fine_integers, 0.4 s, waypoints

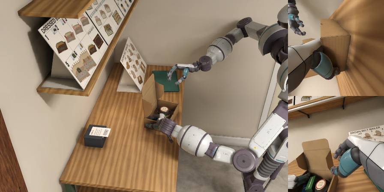R 601 -288 1047, 52 61 -60, 86 -38 36, 32, tips 21 32 153, 30 84 155, 6 84 154. L 754 -33 880, 77 -36 -52, 40 92 -4, 3, tips 21 -42 153, 29 -65 154, 6 -65 155. Base. Camera 699 1495 2149, 5 -82 -57, -100 -5 0
60147,-28842,104676,-20919,-16397,-13053,3156,2128,3220,15335,2997,8389,15453,573,8444,15423,75442,-3342,87963,4130,20926,-2833,331,2084,-4171,15290,2874,-6543,15380,596,-6542,15455,0,0,0

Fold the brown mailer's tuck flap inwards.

60319,-30754,106373,-19109,-19410,-11211,3188,2115,3179,15317,2949,8402,15453,575,8457,15430,75445,-3401,87423,4130,20700,-2938,0,2505,-7024,14237,2874,-5135,14776,684,-5243,14753,-9,-5,-3
